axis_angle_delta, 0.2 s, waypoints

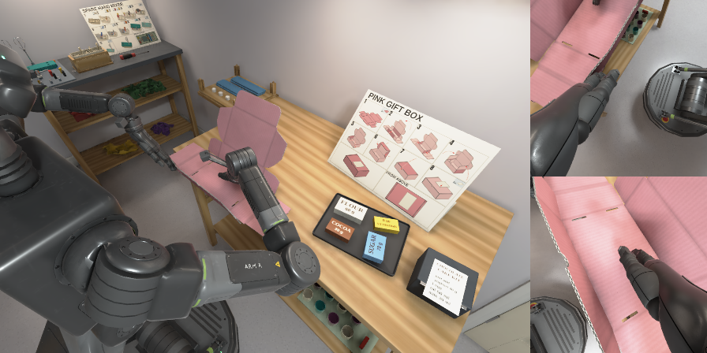R 389 -31 849, -42 10 -90, 80 51 -32, 29, tips 55 104 74, 26 143 97, 4 154 102, -18 145 98, -40 122 85. L 304 282 880, -54 6 -84, -62 65 44, 29, tips 56 -104 74, 26 -143 97, 4 -153 102, -18 -145 98, -40 -123 85. Base. Camera 12 -473 1530, 56 41 -72, 58 -81 0

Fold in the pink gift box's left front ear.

right position: -1.1 -0.5 -1.8; rotation: -0.38 0.93 -0.01 8.1; gripper: 1.5; thumb: 0.0 0.0 0.0; middle: -0.6 -2.1 1.8; ring: -0.3 -1.4 1.3; little: 0.0 0.0 0.0
left position: 4.1 -2.6 0.3; rotation: -0.52 -0.84 -0.16 0.9; gripper: 2.9; thumb: 0.0 0.0 0.0; index: 0.0 0.0 0.0; middle: 0.0 -0.1 -0.1; ring: 0.0 0.0 0.0; little: 0.0 0.2 0.1
base: 0.0 0.0 0.0
